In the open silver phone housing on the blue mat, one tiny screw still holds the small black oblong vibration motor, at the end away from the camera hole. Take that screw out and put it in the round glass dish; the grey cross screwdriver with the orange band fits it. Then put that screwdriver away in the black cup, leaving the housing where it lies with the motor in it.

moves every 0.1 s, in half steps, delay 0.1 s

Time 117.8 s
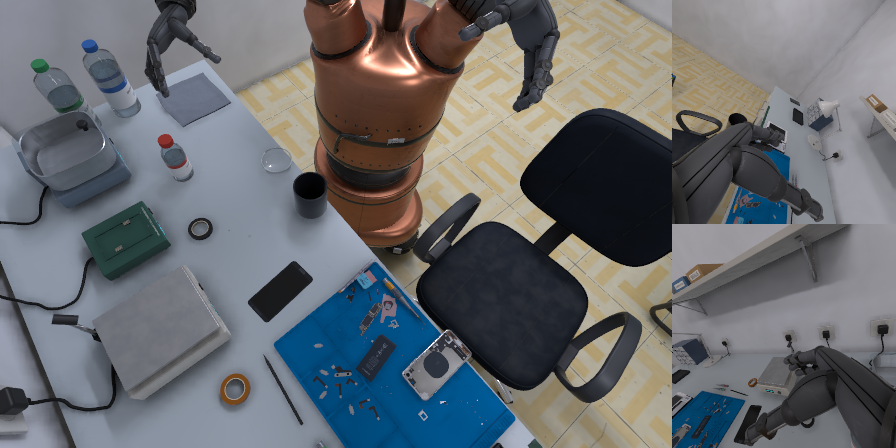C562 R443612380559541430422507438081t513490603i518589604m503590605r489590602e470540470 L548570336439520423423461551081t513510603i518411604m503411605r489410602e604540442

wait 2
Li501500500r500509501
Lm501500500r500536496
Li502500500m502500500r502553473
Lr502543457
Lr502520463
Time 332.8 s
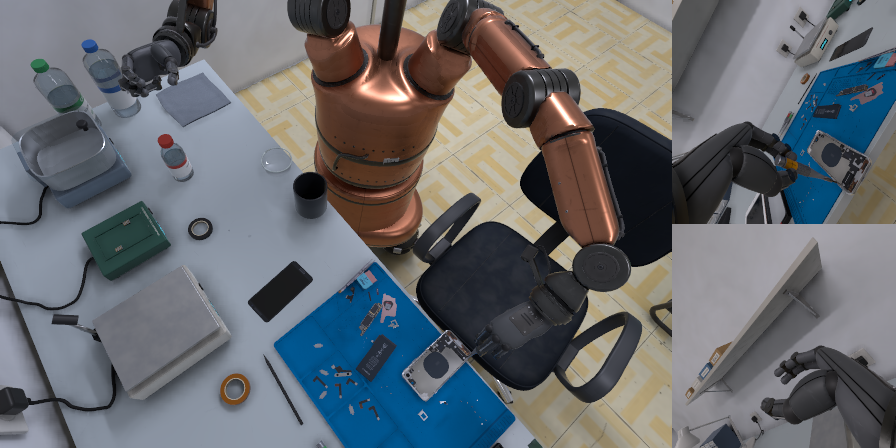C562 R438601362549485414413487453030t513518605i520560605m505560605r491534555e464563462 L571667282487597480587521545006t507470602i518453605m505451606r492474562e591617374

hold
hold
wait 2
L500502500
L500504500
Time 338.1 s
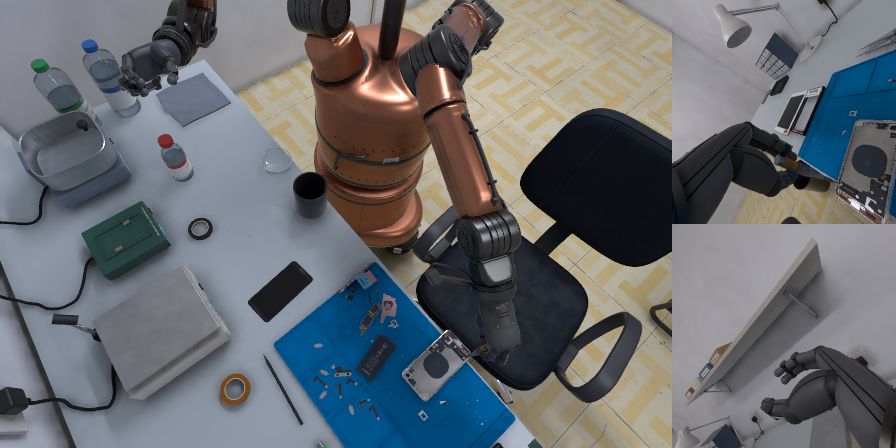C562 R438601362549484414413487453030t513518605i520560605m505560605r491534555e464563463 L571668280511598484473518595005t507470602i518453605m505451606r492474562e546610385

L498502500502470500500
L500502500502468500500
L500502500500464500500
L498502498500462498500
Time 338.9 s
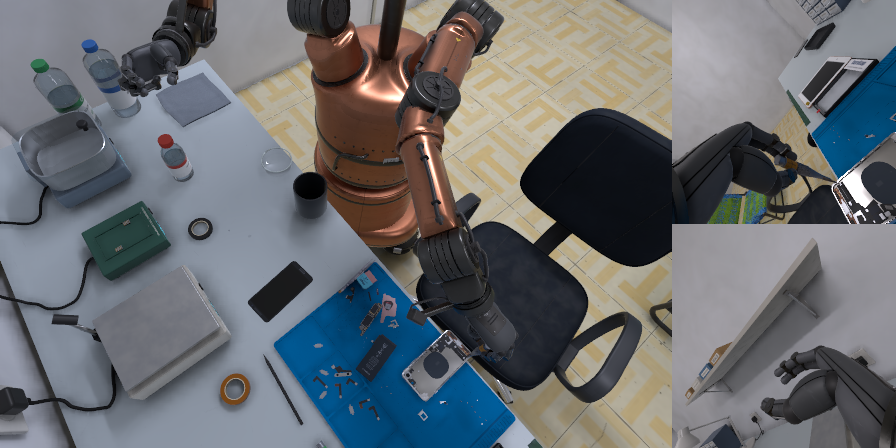C562 R438601362549484414413487453030t513518605i520560605m505560605r491534555e464563463 L571668280518598491428519567005t507470602i518453605m505451606r492474562e546629380

L500504508491474502500
hold
hold
L502502500
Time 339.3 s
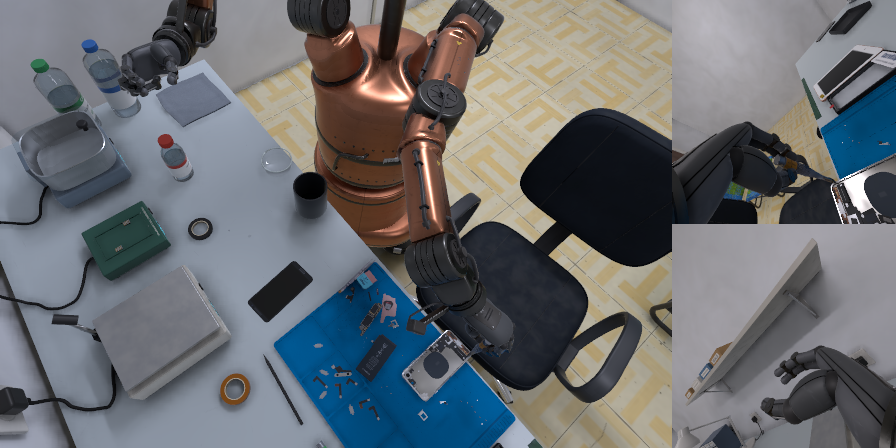C562 R438601362549484414413487453030t513518605i520560605m505560605r491534555e464563463 L571668281519598488418522553005t507470602i518453605m505451606r492474562e550632378

hold
hold
L500498500
L498494498502504500500
L497492493506526499500
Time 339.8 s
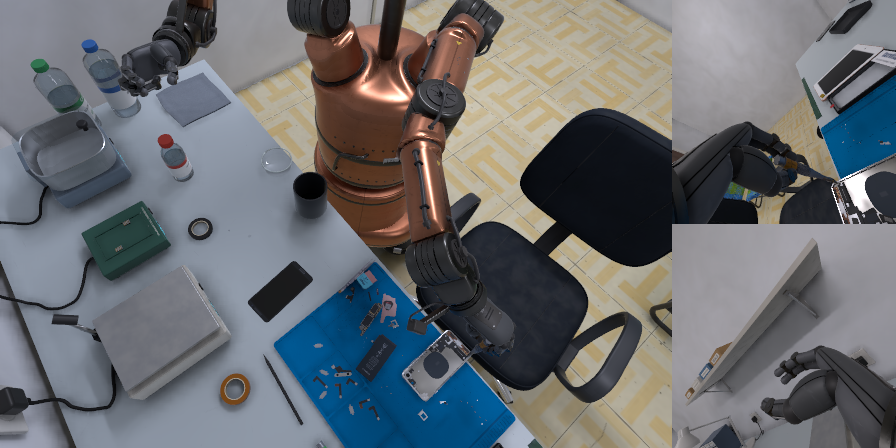C562 R438601362549484414413487453030t513518605i520560605m505560605r491534555e464563462 L571668281519598489418522553005t507470602i518453605m505451606r492474562e550631378

L500494492509548498500e451476526
L497494493509560498500e455464529
L501496496506568499500e475434527
L504498501502574498500
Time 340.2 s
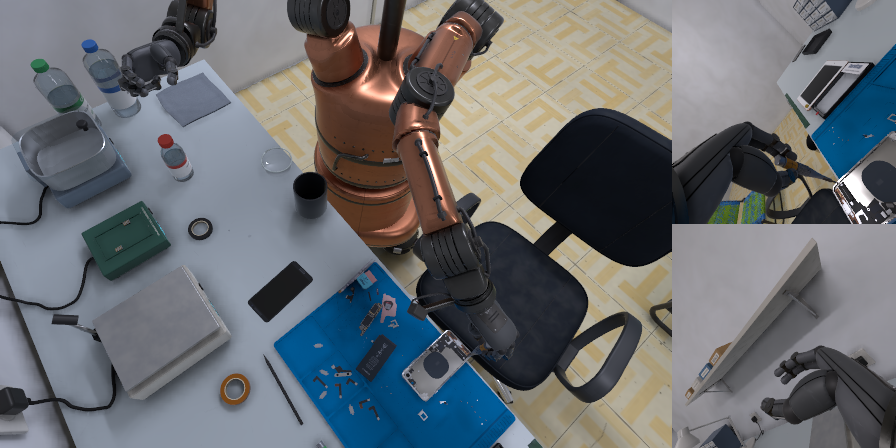C562 R437601362549484414413487453030t513518605i520560605m505560605r491534555e464564463 L571667280516598489438519576006t507470602i518453605m505451606r492474562e543627382

L503502505500574498500
L501502504500572500500
L502500502500572500500
L502496502500572500500
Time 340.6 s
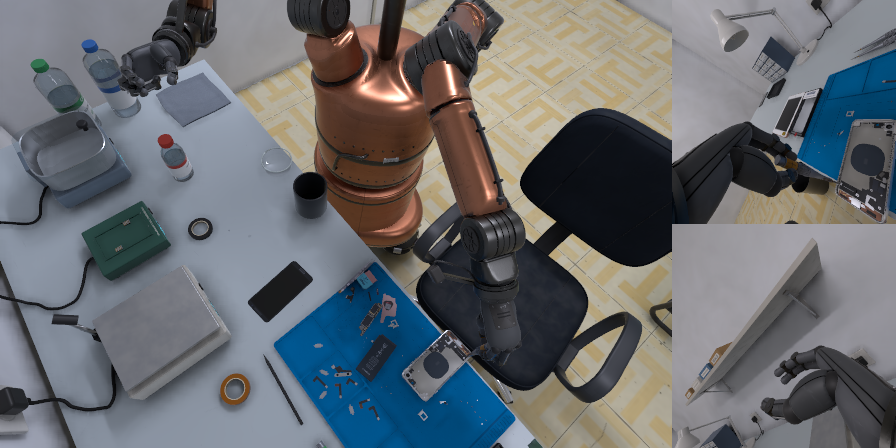C562 R437601362549484414413487453030t513518605i520560605m505560605r491534555e464564463 L571668280509598484486517597006t507470602i518453605m505451606r492474562e551605385

L502494500498572500500
L504494499498576500500
L506494499500584500500
L508496502498588502500
